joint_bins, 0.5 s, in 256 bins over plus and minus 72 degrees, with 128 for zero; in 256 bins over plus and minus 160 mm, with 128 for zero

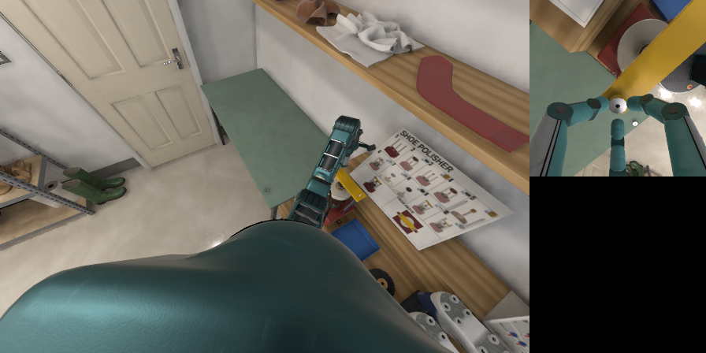R joints 13 38 83 -13 -83 -162, 609 -149 314, 1 0 -100, -83 56 -1, 28, tips 0 -22 152, 19 11 152, -19 11 152. Torso joints 830. Camera 95 19 929, 49 14 -86, 27 -96 0

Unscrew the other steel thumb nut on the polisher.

127 131 122 117 125 144 31 128 132 128 124 125 129 131 126 128 128
